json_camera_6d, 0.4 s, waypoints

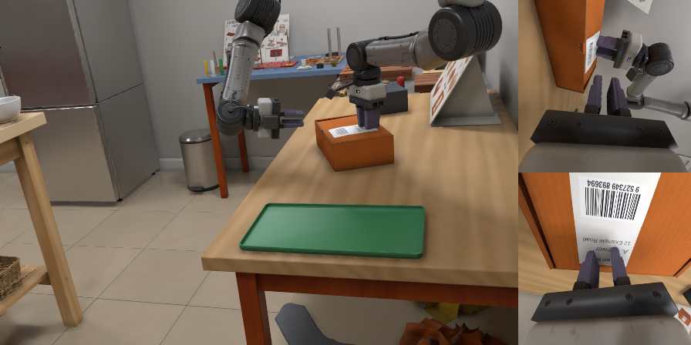R 284 -129 1337, 12 93 35, -36 -29 89, 22. L 100 -138 1316, 100 -1 8, 2 -94 -34, 12. Base. Camera 469, -12 -93 -35
{"right": {"position": [0.284, -0.129, 1.337], "rotation": [-0.924, 0.231, -0.305, -0.364, -0.287, 0.886], "gripper": 0.022}, "left": {"position": [0.100, -0.138, 1.316], "rotation": [-0.082, -0.341, 0.937, 0.024, -0.940, -0.340], "gripper": 0.012}, "base": [0.000, 0.000, 0.000]}

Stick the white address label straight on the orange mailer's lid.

{"right": {"position": [0.284, -0.126, 1.338], "rotation": [-0.924, 0.228, -0.306, -0.364, -0.288, 0.886], "gripper": 0.022}, "left": {"position": [0.098, -0.138, 1.317], "rotation": [-0.083, -0.343, 0.936, 0.022, -0.939, -0.343], "gripper": 0.012}, "base": [0.000, 0.000, 0.000]}
